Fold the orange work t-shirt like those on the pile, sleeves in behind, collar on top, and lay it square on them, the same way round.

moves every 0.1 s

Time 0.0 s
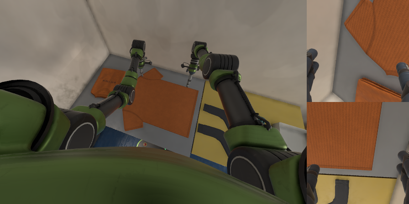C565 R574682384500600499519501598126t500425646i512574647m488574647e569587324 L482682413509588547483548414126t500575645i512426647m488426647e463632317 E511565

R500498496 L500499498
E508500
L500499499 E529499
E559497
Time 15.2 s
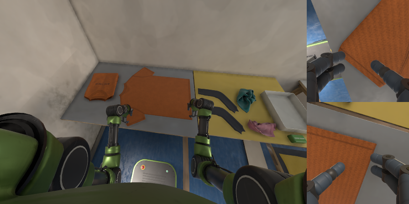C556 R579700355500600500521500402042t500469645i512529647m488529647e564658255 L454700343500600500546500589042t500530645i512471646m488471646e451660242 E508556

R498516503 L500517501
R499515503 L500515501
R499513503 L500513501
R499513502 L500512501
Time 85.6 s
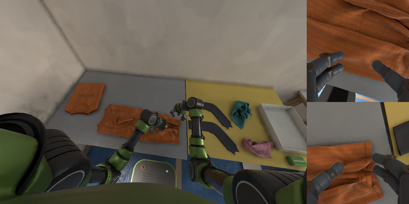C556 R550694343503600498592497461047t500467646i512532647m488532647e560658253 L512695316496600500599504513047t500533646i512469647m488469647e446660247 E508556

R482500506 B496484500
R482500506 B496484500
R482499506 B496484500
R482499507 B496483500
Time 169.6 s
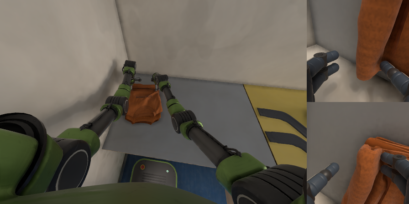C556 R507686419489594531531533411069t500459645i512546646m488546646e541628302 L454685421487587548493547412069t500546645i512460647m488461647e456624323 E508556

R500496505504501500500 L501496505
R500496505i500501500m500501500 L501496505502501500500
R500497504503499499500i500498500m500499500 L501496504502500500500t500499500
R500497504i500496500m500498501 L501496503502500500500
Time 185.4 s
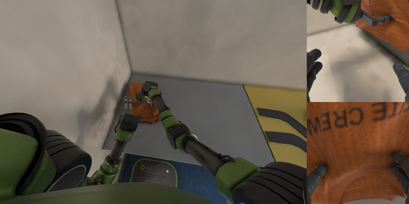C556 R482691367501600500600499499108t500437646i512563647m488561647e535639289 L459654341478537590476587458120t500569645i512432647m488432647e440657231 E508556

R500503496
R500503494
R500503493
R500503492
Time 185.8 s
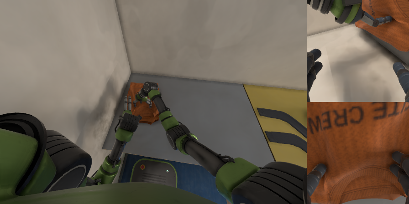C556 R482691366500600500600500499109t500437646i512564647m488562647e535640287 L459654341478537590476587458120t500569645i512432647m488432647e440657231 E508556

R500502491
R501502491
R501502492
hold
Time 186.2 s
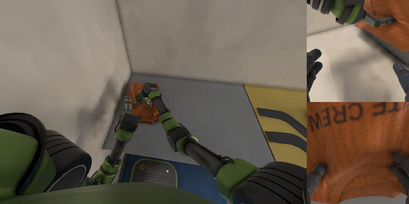C556 R482691364500600500600500499110t500436646i512564647m488562647e536641286 L459654341478537590476587458120t500569645i512432647m488432647e440657231 E508556

hold
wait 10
R501501497500501500500
R501499497499502500500
R502495498499504500500
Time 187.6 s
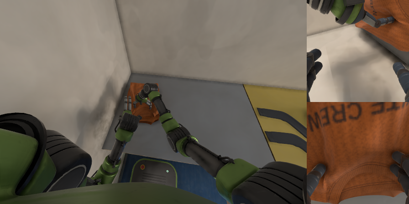C556 R482691364500600500600500497110t500436646i512564647m488562647e536642285 L459654341478537590476587458120t500569645i512432647m488432647e440657231 E508556

R503491499499506501500
R505486499499509501500
R507483500499511502500
R509480500499513502500
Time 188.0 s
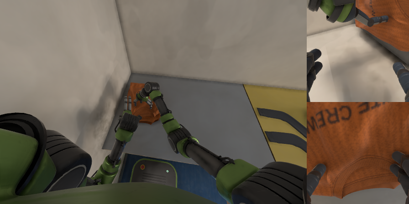C556 R483686364498600499599502486109t500436646i512564647m488562647e537643284 L459654341478537590476587458120t500569645i512432647m488432647e440657231 E508556

R511480500499513503500t500495500i500504500m500506500
R513481500499514503500
R516483501499514503500
R518484501499514503500
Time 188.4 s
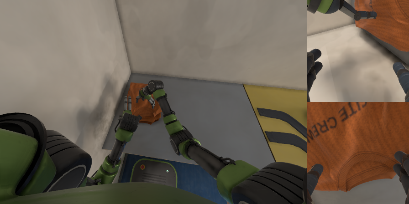C556 R488680364494600498595505468119t500431646i512568647m488568647e540645282 L459654341478537590476587458120t500569645i512432647m488432647e440657231 E508556

R521486502498514503500 Lt500504500i500496500m500496500
R523487501498514503500 L501500501t500506500i500494500m500494500
R525488502499514503500 L502500504500499500500
R527489502499514502500 L503500510500499499500
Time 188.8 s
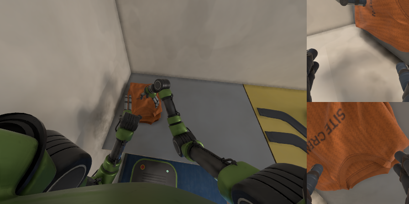C556 R496675365490599497587508452120t500431646i512568647m488568647e544647280 L459654342477537590476587457126t500575645i512426647m488426647e440657231 E508556

R530491502499514502500 L504499516500498498500
R532492502498513502500 L505500522499497496500
R534494502498513503500 L507501527499496495500
R536495502499514503500 L507501532499495494500
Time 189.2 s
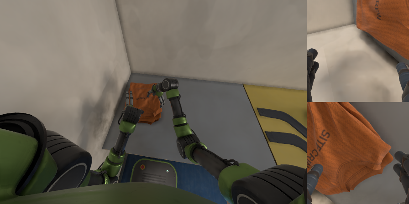C556 R506673366487599497579509439120t500431646i512568647m488568647e548648278 L461655349476539589481588456126t500575645i512426647m488426647e445659240 E508556

R538496503499514503500 L508501534498494493500
R541497503499514502500 L508501535498493492500
R543498503498514502500 L508502536499493491500
R543499503499513502500 L508503536500492490500
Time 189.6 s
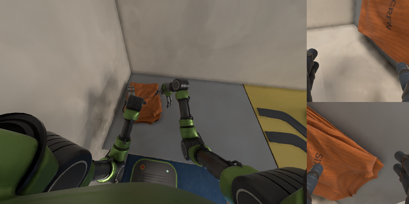C556 R523671368482598498564511424120t500431646i512568647m488568647e554650276 L464656364472544585495588453126t500575645i512426647m488426647e452660254 E508556

R542500503499512502500 L508503535499491490500
R537502502499511502500 L508503535499491489500
R531502502499509502500 L508503535498490488500
R522501501499506501500 L508504535497489487500
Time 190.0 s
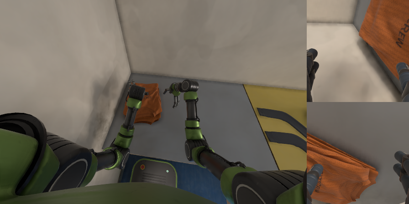C556 R535672369479598500554511417120t500431646i512568647m488568647e558651274 L466657376469549582511587452126t500575645i512426647m488426647e457658268 E508556

R514500501500504500500 L508505535496489486500
R507500500 L508506534495488486500
L508506534495488485500
L508506533494488485500
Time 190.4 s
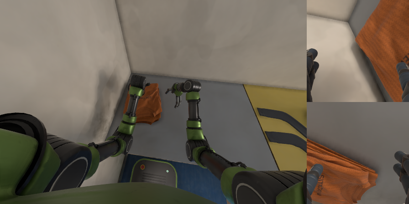C556 R538672369479598500551511415120t500431646i512568647m488568647e559652273 L470660390466561572536579451126t500575645i512426647m488426647e460653283 E508556

L508506531493488484500
L508507529493488484500
L507507528493488484500
L507508527494488485500
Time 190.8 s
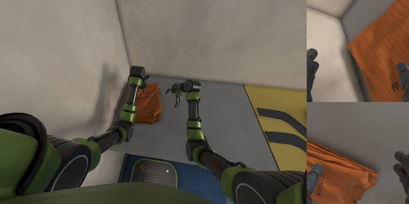C556 R538672369479598500551511415120t500431646i512568647m488568647e559652273 L472663400468572562556567451126t500575645i512426647m488426647e462646297 E508556

L507508526495487485500
L507509524496487484500
L506509523496487484500
L506509521496487484500
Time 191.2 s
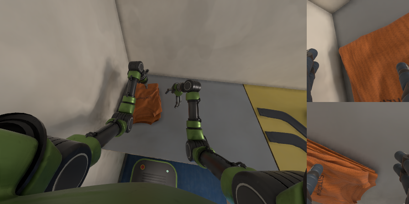C556 R538672369479598500551511415120t500431646i512568647m488568647e559652273 L475668410475582551578549460126t500575645i512426647m488426647e461640307 E508556

L506509520496487484500
L505510519496487484500
L505510518496487485500
L505511517496487485500
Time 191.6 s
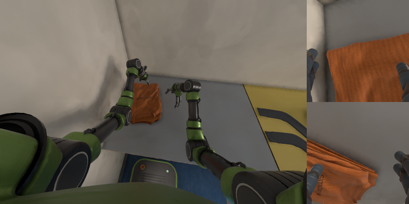C556 R538672369479598500551511415120t500431646i512568647m488568647e559652273 L477671417482588543590532470126t500575645i512426647m488426647e459634314 E508556

L505511516496487485500
L505511514496487485500
L505510512496488486500
L504508509497490488500
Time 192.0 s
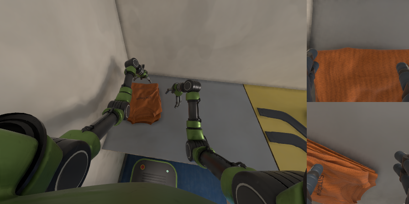C556 R538672369479598500551511415120t500431646i512568647m488568647e559652273 L480676422492593536598514485126t500575645i512426647m488426647e457629319 E508556

L503507507497492490500
L502504504498495493500
L501502502499497496500
L501501500500498498500
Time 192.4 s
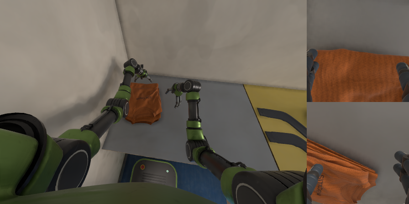C556 R538672369479598500551511415120t500431646i512568647m488568647e559652273 L481678425499595532600503493126t500575645i512426647m488426647e456627321 E508556

hold
L500499499
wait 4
L499498498
hold
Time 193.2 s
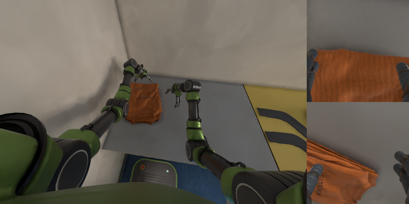C556 R538672369479598500551511415120t500431646i512568647m488568647e559652273 L480678425499595533600503494126t500575645i512426647m488426647e456627321 E508556

hold
hold
B501500500
B508500500
B518500500
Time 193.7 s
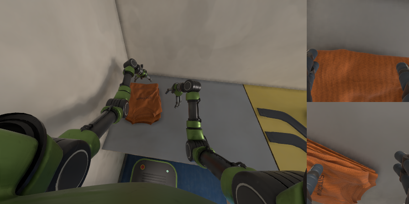C556 R538672369479598501551511415120t500431646i512568647m488568647e559652274 L480678425499594533600503494126t500575645i512426647m488426647e456627322 E508556

B526500500
B526500500
B518500500
hold
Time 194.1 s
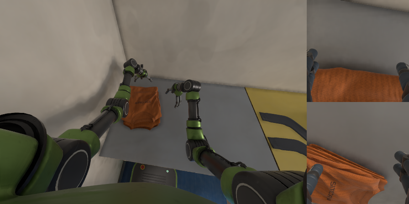C556 R538673369479598500551511415120t500431646i512568647m488568647e559651272 L480679424499595532600503494126t500575645i512426647m488426647e456627321 E508556

hold
hold
hold
hold
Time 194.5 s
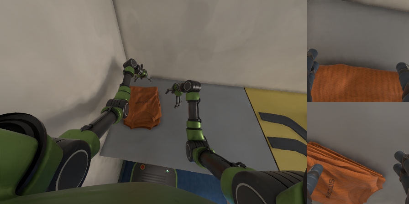C556 R538672369479598501551512415120t500431646i512568647m488568647e559652274 L480677425499594533600503494126t500575645i512426647m488426647e456628322 E508556

hold
hold
hold
hold
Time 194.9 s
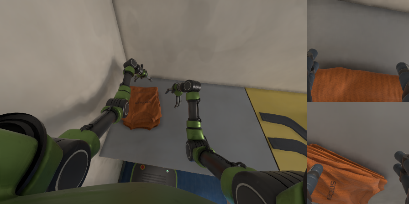C556 R538673368479598500551511415120t500431646i512568647m488568647e559652272 L480678424499595532600503494126t500575645i512426647m488426647e456627320 E508556

hold
hold
hold
L501510501500499500500
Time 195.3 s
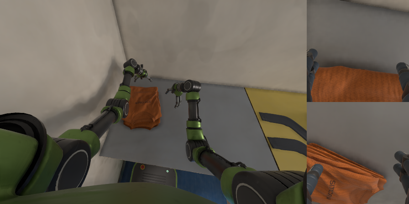C556 R538672369479598500551511415120t500431646i512568647m488568647e559652273 L480678425499595532600503494126t500575645i512426647m488426647e456627321 E508556

L501519502500499499500
L501524502500498499500
L500522502
L501519501
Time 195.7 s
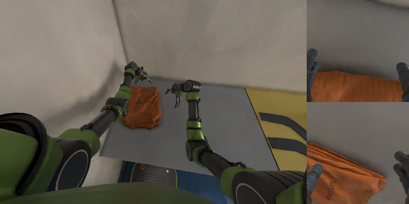C556 R538672369479598500551511415120t500431646i512568647m488568647e559652273 L481686426500595532600502496126t500575645i512426647m488426647e456626322 E508556

L501516500500499499500
L501513499
L500510499
L500506499
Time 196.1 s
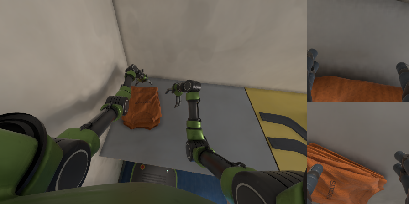C556 R538672369479598500551511415120t500431646i512568647m488568647e559652273 L481692426500595532600501496126t500575645i512426647m488426647e456624324 E508556

L500503499
L500501497
L500500496
L500499494
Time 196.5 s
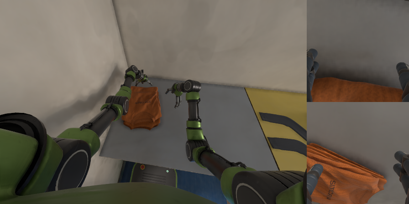C556 R538672369479598500551511415120t500431646i512568647m488568647e559652273 L481693426500595532600501496126t500575645i512426647m488426647e456624323 E508556

L500498493
L500499491
L500499491
L500499491
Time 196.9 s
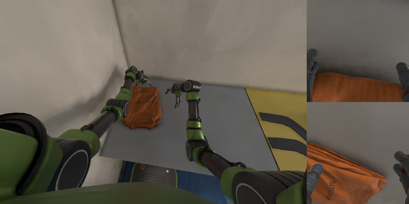C556 R538672369479598500551511415120t500431646i512568647m488568647e559652273 L481693424500595532600501496126t500575645i512426647m488426647e456628321 E508556

L500499491
L500499491
L500499492
L500499493
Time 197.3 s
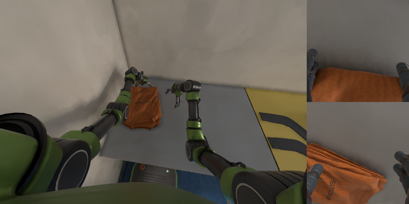C556 R538672369479598500551511415120t500431646i512568647m488568647e559652273 L481693421500595532600501496126t500575645i512426647m488426647e456631317 E508556

L500499495
L500499496
hold
hold
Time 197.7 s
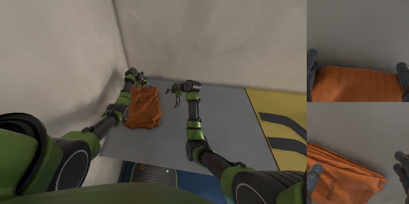C556 R538672369479598500551511415120t500431646i512568647m488568647e559652273 L481693420500595532600501496126t500575645i512426647m488426647e456632316 E508556

hold
L500499498
L500499496
L500499494
L500498493
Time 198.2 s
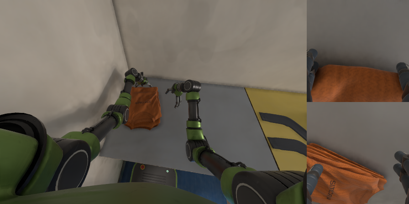C556 R538672369479598500551511415120t500431646i512568647m488568647e559652273 L481693419500595532600501496126t500575645i512426647m488426647e456633315 E508556

L501499492
L501499492
L500499492
L500498493
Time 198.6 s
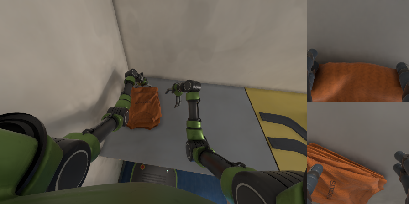C556 R538672369479598500551511415120t500431646i512568647m488568647e559652273 L481693417500595532600501496126t500575645i512426647m488426647e456635313 E508556

L500500493
L500500494
hold
hold
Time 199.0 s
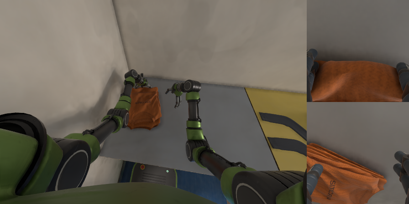C556 R538672369479598500551511415120t500431646i512568647m488568647e559652273 L481693415500595532600501496126t500575645i512426647m488426647e456637311 E508556

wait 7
L500498501
L500497503t500498501i500501500m500501500
L500494507t500499501
L500492509
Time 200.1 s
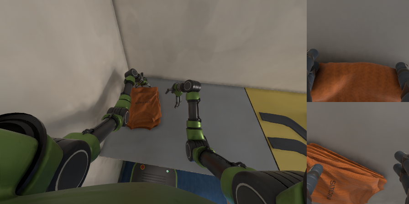C556 R538672369479598500551511415120t500431646i512568647m488568647e559652273 L481692416500595532600501496126t500574646i512427647m488427647e456636313 E508556

L500489509t500493503i500505502m500505502
L500486507t500484505i500512504m500512504
L500483504t500474505i500520505m500520505
L500481502t500505497i500498498m500498498
